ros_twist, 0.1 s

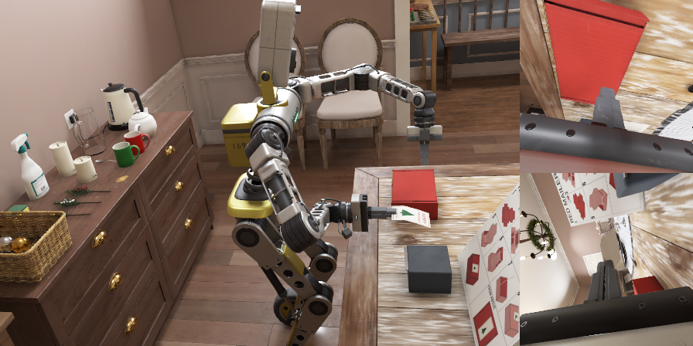R 408 -201 122, 100 -2 0, 0 0 -100, 0. L 520 71 147, -1 -34 -94, 100 -5 0, 0. Base. Camera 396 -1500 996, -25 85 -47, 97 20 -15

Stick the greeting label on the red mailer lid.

right_twist: {linear: {x: 0.021, y: 0.262, z: 0.005}, angular: {x: 0.00, y: 0.00, z: 0.00}}
right_gripper: {position: 0.000}
left_twist: {linear: {x: -0.001, y: -0.029, z: -0.004}, angular: {x: -0.01, y: 0.00, z: 0.04}}
left_gripper: {position: 0.000}
cmd_vel: {linear: {x: 0.000, y: 0.000}, angular: {z: 0.00}}
